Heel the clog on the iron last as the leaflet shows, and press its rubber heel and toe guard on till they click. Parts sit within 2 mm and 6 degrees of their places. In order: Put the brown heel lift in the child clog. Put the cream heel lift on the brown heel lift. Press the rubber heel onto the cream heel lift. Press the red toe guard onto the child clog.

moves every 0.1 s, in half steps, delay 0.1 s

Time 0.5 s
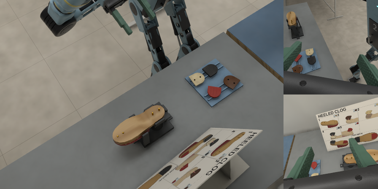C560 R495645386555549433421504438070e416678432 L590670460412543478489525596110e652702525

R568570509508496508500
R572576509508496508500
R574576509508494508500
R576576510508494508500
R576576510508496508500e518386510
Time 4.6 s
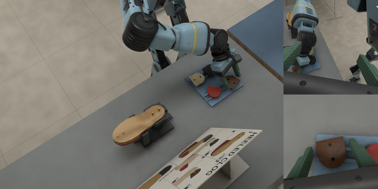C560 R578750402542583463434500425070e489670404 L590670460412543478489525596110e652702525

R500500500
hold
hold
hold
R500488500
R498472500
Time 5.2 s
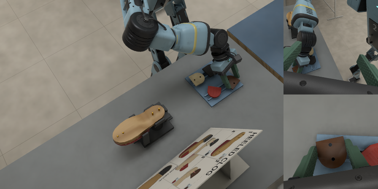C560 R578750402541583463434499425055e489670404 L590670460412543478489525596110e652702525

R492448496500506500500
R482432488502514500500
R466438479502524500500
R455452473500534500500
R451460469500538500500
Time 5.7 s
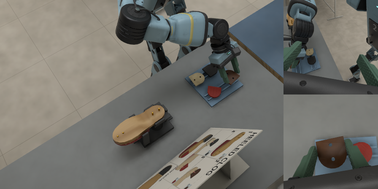C560 R573736399536583458424500435055e484661404 L590670460412543478489525596110e652702525

R451462467500538500500
R451464469500538500500e476486504
R451466471500538500500e474490501
R449468469500538500500
R447472471500538502500
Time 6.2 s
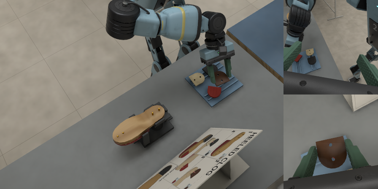C560 R559726390519583448406501466055e476656405 L590671460412543478488525596110e652702525

R451464469500538500500
R449476471502538500500
R449478471500538500500
R451478471500538502500
R451482473500538502500e486498502
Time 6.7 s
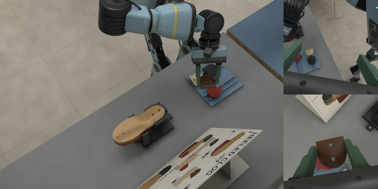C560 R545718382499584445400501502055e471653407 L590670460412543478489525596110e652702525

R451486473500538500500e484506500
R449490473500538500500
R448490475500536500500
R448496475500538502500
R451496473500538500500
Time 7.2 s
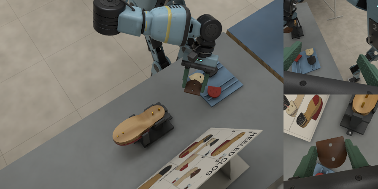C560 R531715374480584449407500537055e467653407 L590671460412543478489525596110e652702525

R450498475500538500500
R450498475500538500500
R452500475500536500500e492512498
R452500477500536502500
R456504479500534502500
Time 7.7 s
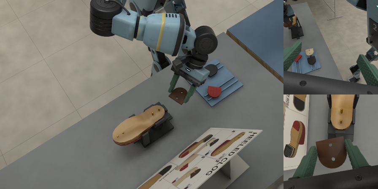C560 R517714367463584460427500568055e464654407 L590670460412543478489525596110e652702525

R462508481500530500500
R470514485500524500500
R478518490500516500500e502494502
R488518494500508500500e504490502
R496514498500504500500
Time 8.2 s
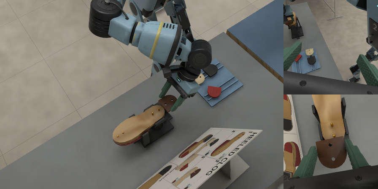C560 R509718363454584469444500583055e463655407 L590670460412543478489525596110e652702525

R500510500
hold
hold
hold
R494500498
R486502496
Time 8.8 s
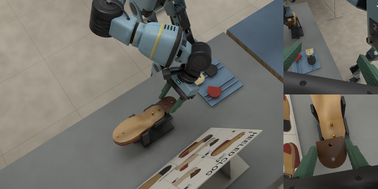C560 R508719362454584470445499583055e464654407 L590670460412543478489525596110e652702525

R476502492
R470500487
R466500485498498500500
R468500487
R474502491
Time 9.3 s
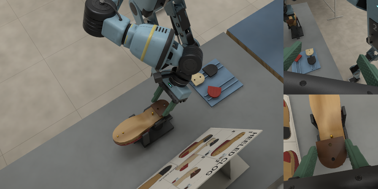C560 R502719360454583469444500583055e459655408 L590670460412543478489525596110e652702525

R480502492
R486502494
R494502498
R498504500
R500506500
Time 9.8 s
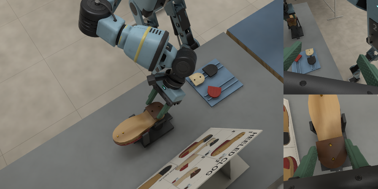C560 R497720358454583469444500583055e455655409 L590670460412543478489525596110e652702525

R500506500
R500504500
R500506500
R500506500
R500508500
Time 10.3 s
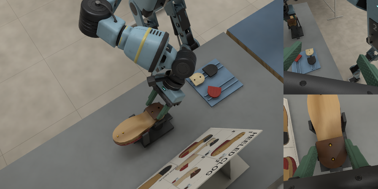C560 R497721358454583469444500583055e455656409 L590670460412543478489525596110e652702525

R500510500
R500510500
R500510500
R500510500e498510498
R500508500
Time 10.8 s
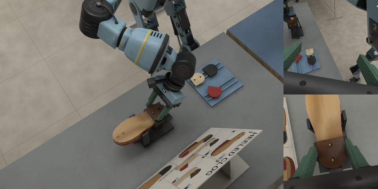C560 R497724358454583469444500583055e456657409 L590670460412543478489525596110e652702525

R500506500
R500504500
hold
hold
R500502500500500500512
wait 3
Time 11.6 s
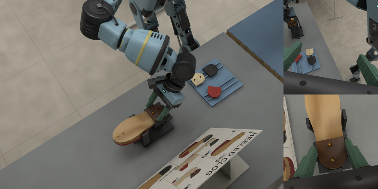C560 R497725358454583469444500583055e456658408 L590670460412543478489525596110e652702525

hold
hold
hold
hold
R500490500
R500474500
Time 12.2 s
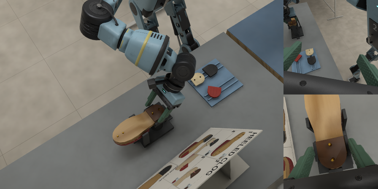C560 R497725358454583469444500583067e456658408 L590670460412543478489525596110e652702525

R504450504500496500500
R510434510500492500500
R524440520500480500500
R535458531500468500500
R539468537502464500500e486490508
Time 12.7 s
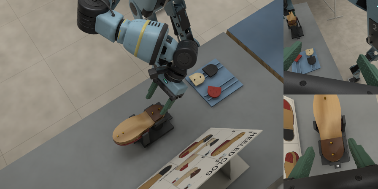C560 R500713360457583465437500578067e454653410 L590670460412543478489525596110e652702525

R539474537502464500500e490494506
R541478535500464500500e492490506
R543480537500464500500e494488506
R543486537500464498500e498492504
R541496539502464500503e498496502
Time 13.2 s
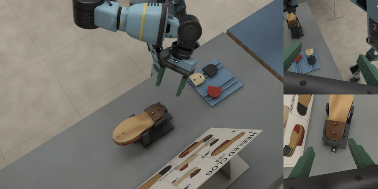C560 R511705371472583453414500552067e451649412 L590670460412543478489525596110e652702525

R541502539502462500500e502500500
R543510539502462500500
R543522539500464500500
R543528537500464498500
R543538539502464498500
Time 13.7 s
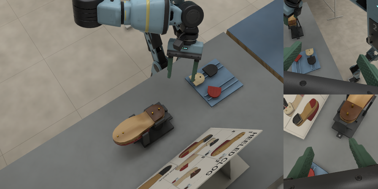C560 R522706381488584447402500522070e452649412 L590670460412543478489525596110e652702525

R543544539502464500500
R543554541500462500500
R543558541500462500500e516526486
R543562541502464500500e524524486
R541562539502466500500e528522487
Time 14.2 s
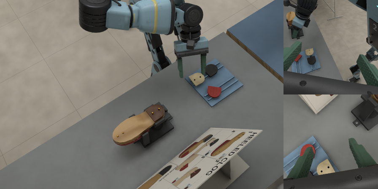C560 R535720393509584447401500483070e456653409 L590670460412543478489525596110e652702525

R537560537500468500500
R533556531500472498500
R524554522500478500500
R516544514500486500500
R508532508
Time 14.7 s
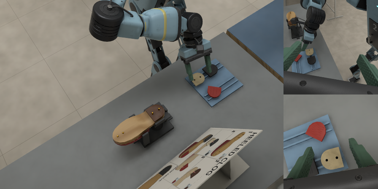C560 R544736402523585452410500457070e464659406 L590671460412543478489525596110e652702525

R502520502500498500500
R500510500
hold
hold
R500500500500496500500
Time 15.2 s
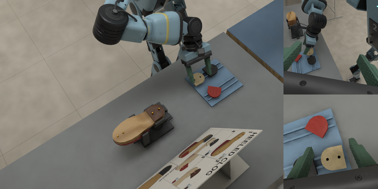C560 R545741404524585453411500454070e466661405 L590670460412543478489525596110e652702525

R500498500500490500500
R500498502500484500500
R500500502500478500500
R502500504500470500500
R502500504500464500500
